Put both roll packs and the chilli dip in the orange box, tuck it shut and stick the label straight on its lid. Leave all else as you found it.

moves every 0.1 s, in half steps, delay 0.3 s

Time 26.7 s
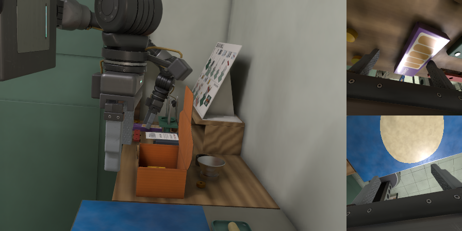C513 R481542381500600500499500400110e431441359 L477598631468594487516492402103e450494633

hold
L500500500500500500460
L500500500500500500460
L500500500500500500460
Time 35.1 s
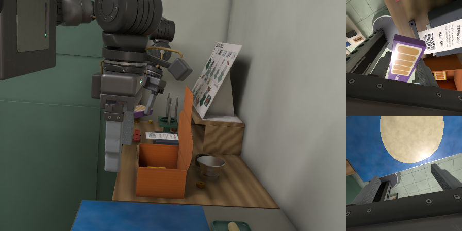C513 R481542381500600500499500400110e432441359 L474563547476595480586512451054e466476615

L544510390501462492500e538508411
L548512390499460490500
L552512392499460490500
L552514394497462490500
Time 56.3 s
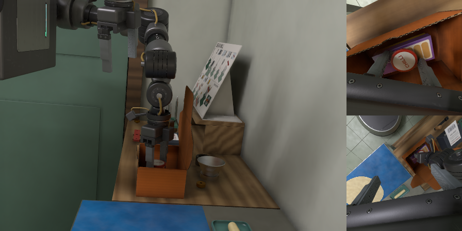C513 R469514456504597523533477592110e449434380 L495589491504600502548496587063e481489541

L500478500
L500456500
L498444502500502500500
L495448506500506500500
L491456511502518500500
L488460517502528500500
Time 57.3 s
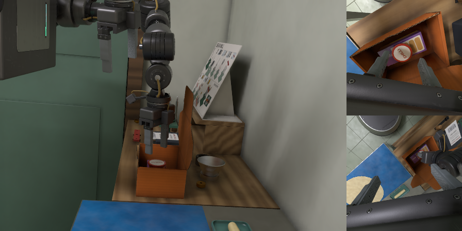C513 R469514455504597523533477592110e449434380 L493577493505600502557495582063e482480545

L480472524502540500500e498462522
L480472524502540500500
L480472526502542500500
L482472524502542500500
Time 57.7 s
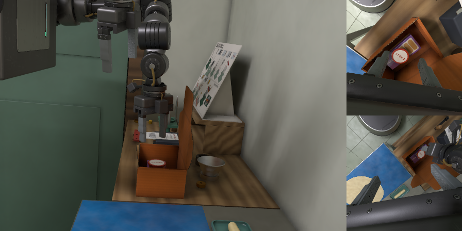C513 R469514456504597523533477592110e449434380 L490570497505600502578495563063e482473550

L482476524504540500500
L482476524504540500497
L482476522504540502500
L486476523502542502500
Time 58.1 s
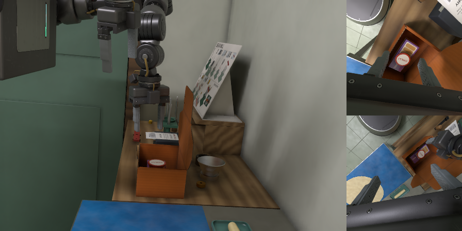C513 R469514455504597523533477592110e449434380 L486565502506600501592494538063e482467555

L488478523502542500500e492470519
L488480523502542500500
L490480523504540500500
L490480521504540502500
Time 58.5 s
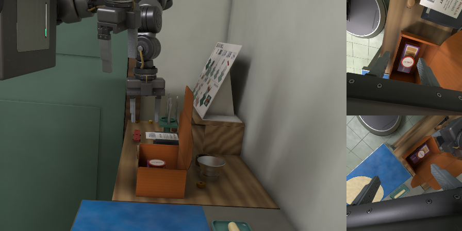C513 R469514455504597523533477592110e449434380 L483560507506600502599494512060e481461559

L492482519504540500500
L494482520504542500500
L496484520504542502500
R500500500 L496486520504540502497
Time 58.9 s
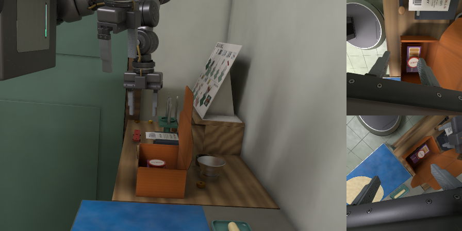C513 R469514455505597523533477592110e449434380 L480556512506600502598494480060e479455563

R508504501500498500500 L498488518504540502500e493480511
R518508500500496500500 L500486518504540500500
R522510498498488498500 L503486516504542502500
R520508496496484498500 L503490516504540502500
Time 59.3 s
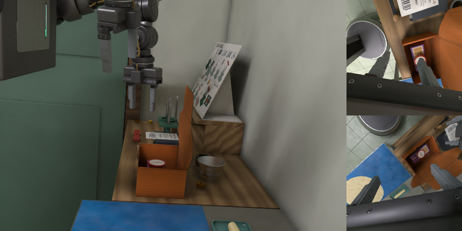C513 R469514455504597523533477592110e449434380 L479553515506600503588496454058e478452566

R516506497496482498500 L503492514504534502500
R512504499498484498500 L503494512502524500500
R506504499498488500500 L501496506502514500500
hold
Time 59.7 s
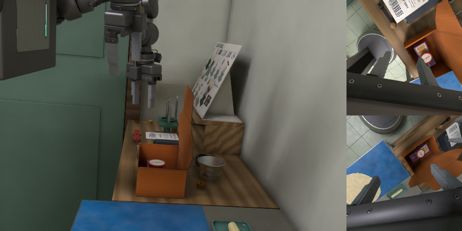C513 R473516455503597522525478594110e451435382 L480550518506600503573498431057e477449569

hold
hold
hold
R504500500500494498500 L502498504500508500500
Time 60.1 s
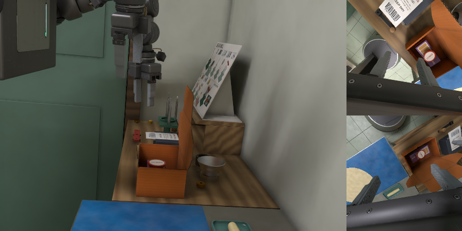C513 R474516455502598521519479596110e452435382 L480550520506600504566499425057e477449569

R510502499498486498495 L503496506502516502500
R516506495496478498500 L505494511502528502500
R520508496496470498488 L507494513504536502500
R523508494494466497500e509496517 L509492513504540502500
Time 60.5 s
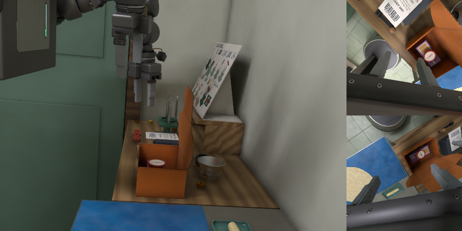C513 R475516455502598521516479596110e452435382 L480549520506600504564499423057e476449569

R524508496494466497494e510494519 L511492511504540504500
R524508496494466497500e512496521 L511492511504540504500
R524510496496466498494e512500519 L513492511504540504497
R524512496496466498500 L513492509506542505500
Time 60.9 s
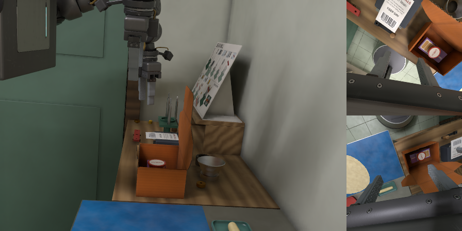C513 R479518454500598518496482598092e454436384 L482548522505600505544502410057e476448571

R526514498496468498493 L515492509506542505500e494486495
R526514498494466497500 L515492507504542504500e495486493
R526514500494466497494 L515492507504540504500
R526514502494466497500 L518494506504540504500
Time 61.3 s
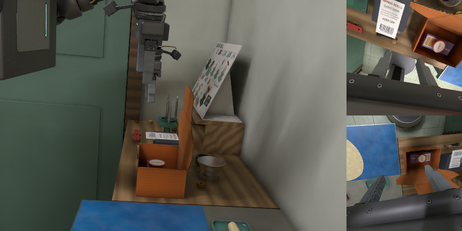C513 R484520453497599515471485594079e457436389 L485547524503600507514507401054e475445571

R528516503496466498493 L518494504504540504500
R528518503494466497500 L520494502503542506500
R528518503494466497493 L520494502503540506500
R528518505494466495500 L522494502503540506500
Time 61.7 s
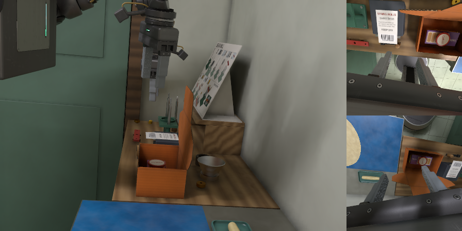C513 R489523453495599511452488587067e459436393 L488545525502600508489509401054e474444571

R530518505494466495495 L522492502503540506500
R530520505494466497500 L522492500503542506500
R530520503494466497500 L524494498505540507500
R530522503494466497500 L526494498505540507500e497490472
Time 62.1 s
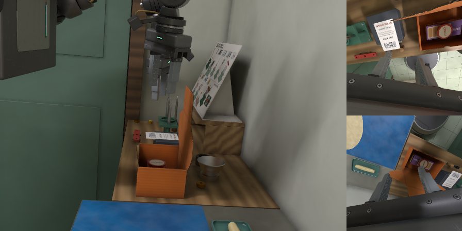C513 R495527454495600506431493572054e464437401 L492544526500599511459510409054e474442568

R532522503494466497500 L526494496503540508500e495490471
R532524505492466497500 L524494498503542508500
R532522505492468497500 L524496498503540508500
R532522505492468497500 L526494498503540508500e506510480
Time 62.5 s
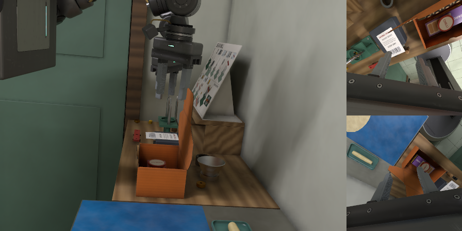C513 R501531455496600501416496554054e467438409 L497543525499599514435510424054e473441563

R532524503492468497500 L526496498503540508500e507514485
R530526503492468497500e517522534 L524498496501540510500
R528526505492470499500e517526532 L524500496501540510500e504512478
R520524502494476499500 L520500498501532508500e507516485
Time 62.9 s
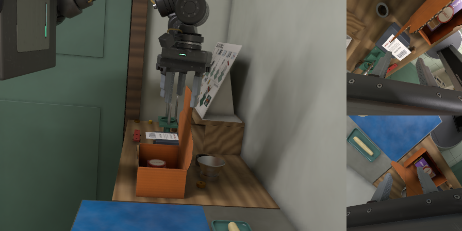C513 R507536455498600495406499534054e470440417 L502542525497599516417507445054e474442559

R516522501496484500500 L516504499501526506500e507516489
R508524499498492500500e512524505 L508516503502514502500
R502528498e513532493 L501526506
R498522498e511528489 L500520504
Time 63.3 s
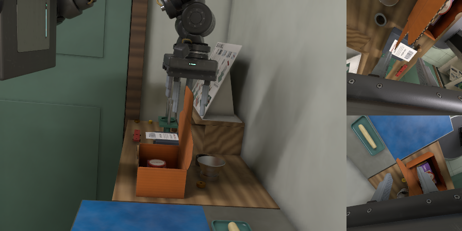C513 R512540456499600491402501519054e472444421 L506542525495598518407502464054e475444556

L500508502500500500500
hold
hold
hold
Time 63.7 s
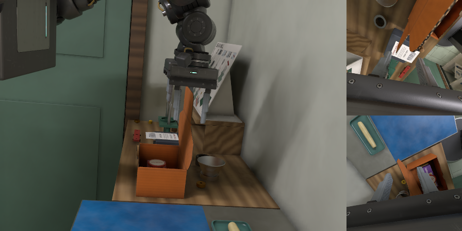C513 R512545456499600490401501517054e474449421 L507546525495598519405502468054e476447556

hold
R501520494498500500500 L502520502
R501540490 L502538504500498500500
R501552490 L501550506
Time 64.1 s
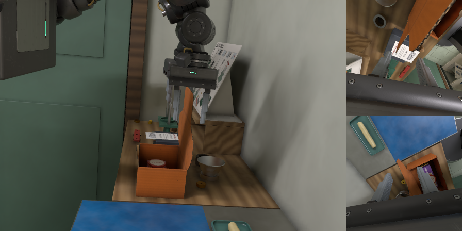C513 R512544456499600490401501517054e474449421 L507546526495598518405501468054e476447556

R501548492 L501548508500498500500e515540507
R499542494 L499542508e515542511
R498534496 L497534508e513538511
R498528498 L497526506500500500500
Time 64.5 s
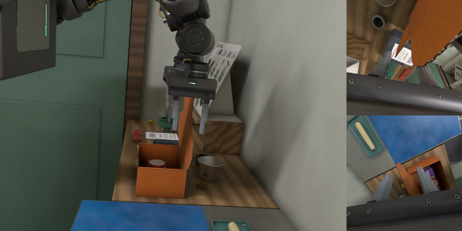C513 R512553454499599489401501517054e476454421 L507554527495598519406501467054e478453556

R498522498 L498522504
hold
hold
R500500500
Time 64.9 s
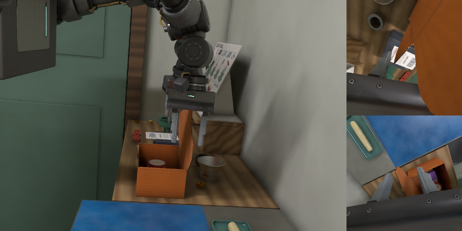C513 R512559453499599489401501517054e477458420 L507560528494598519406501467054e480459558

R500500500500500500460 L498500502500500500460
R500500500500500500460 L498500502500500500460
R500500500500500500460 L500500500500500500460
R500500500500500500460 L500500500500500500460
R500500500500500500470 L500500500500500500465
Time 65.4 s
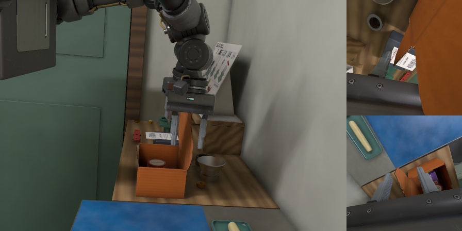C513 R512559453499599489401501517052e478459420 L507560528495598519406501467054e480459558

hold
hold
hold
hold
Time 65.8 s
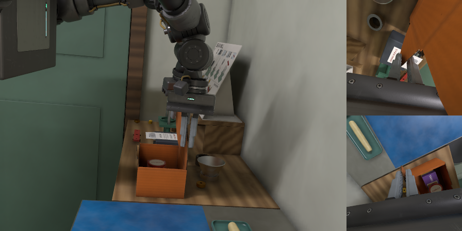C513 R512559453499599489401501517003e478459420 L507560528495598519406501467007e480459558

hold
L502498500
R506500499 L506498501 B497500500
R512500499 L512498501 B494500500
R516500499 L514498501 B492500500
R520500500 L520498500 B490500500
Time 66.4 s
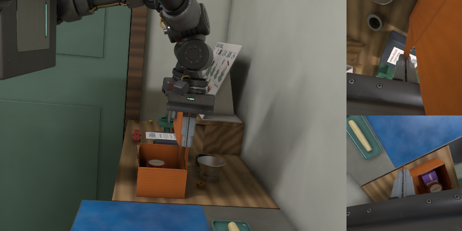C513 R512559453499599489401501516001e478459420 L507561528495598518406501467001e480459558

R526500498 L526500500 B487500500
R528500499 L530500499 B486500500
R530500499 L530500499 B486500500
R532500499 L532498499 B485500500
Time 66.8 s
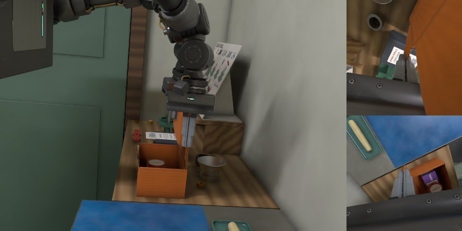C513 R512560453499599490401501516001e475460422 L507560528494598519406501467001e477460556

R532500499 L532500499 B485500500
R528500499 L528500501 B486500500
R526500498 L526500500 B488500500
R524500498 L522498500 B490500500
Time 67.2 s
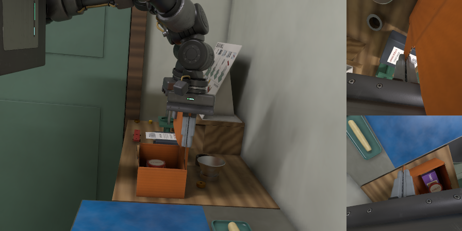C513 R512560453499599490401500516001e469461426 L507560528494598519406501467001e471462553

R520500500 L518498500 B492500500
R514500499 L514500501 B494500500
hold
L502500500
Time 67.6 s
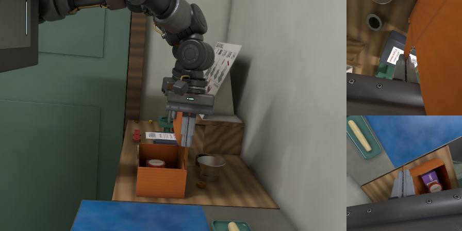C513 R512559453499599490401501516001e465463430 L506560528495598519406501467001e466464549

hold
hold
hold
R492500501500512500500 L492498499500490500500
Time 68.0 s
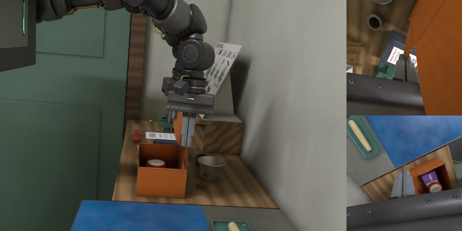C513 R512559453499599490401501516001e463464431 L507560528495598519406501467001e464464548

R486500503500522500500e503516486 L486498497500478500500
R482500504500534500500 L482498494500468500500
R479500506500538500500 L483500492500462500500
R479500508500542500500 L481500490500458500500
